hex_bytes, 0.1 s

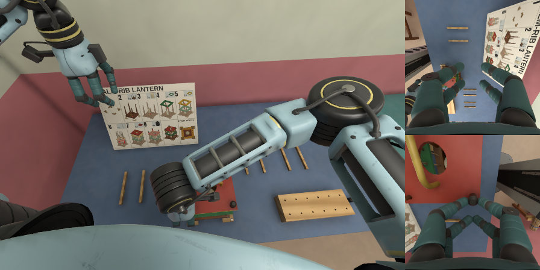R -51 506 79, 0 100 0, 9 0 -100, 14, tips 19 -14 131, 19 16 131, -19 7 129, -19 -7 128. L -247 287 307, 0 100 0, -9 0 100, 28, tips 19 22 131, 19 -22 131, -19 -22 131, -19 21 131. Base. Camera 721, 0 84 55, 100 0 0

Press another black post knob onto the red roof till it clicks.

8017F7826800800800FEC800800800800800800800800800800800800800800800800800800C01800800800800800800800800800800800800800800800
